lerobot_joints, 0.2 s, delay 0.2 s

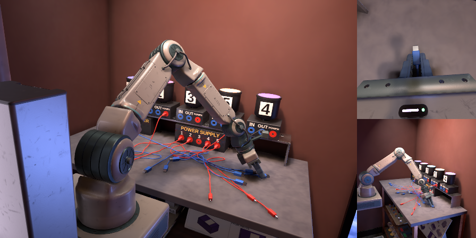R joints -5 52 -41 104 20 9 34, 564 -336 16, 20 -55 -81, -94 -34 0, 15. Torso joints 511. Base. Camera -386 -374 502, 88 37 -30, 41 -91 6
{"j1.pos": -4.7, "j2.pos": 51.6, "j3.pos": -40.6, "j4.pos": 104.2, "j5.pos": 19.6, "j6.pos": 9.1, "j7.pos": 34.3, "grip.pos": 13, "t1.pos": 511.3, "forward.pos": 0.0, "left.pos": 0.0, "turn_left.pos": 0.0}

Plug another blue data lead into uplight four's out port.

{"j1.pos": -5.4, "j2.pos": 48.9, "j3.pos": -41.1, "j4.pos": 105.8, "j5.pos": 18.4, "j6.pos": 9.7, "j7.pos": 33.0, "grip.pos": 0, "t1.pos": 511.2, "forward.pos": -0.1, "left.pos": 0.0, "turn_left.pos": -0.1}
